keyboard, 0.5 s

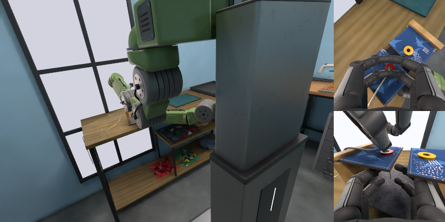R -254 434 1057, -62 18 77, 78 0 63, 22, tips 18 -19 147, 18 19 146, -18 19 146, -18 -19 146. L -266 366 1078, 26 82 51, 90 0 -44, 0, tips 18 5 132, 18 -5 132, -18 -7 132, -18 5 132. Base. Camera 1290, -4 38 92, 99 11 0

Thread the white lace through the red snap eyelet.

R> a10 w12
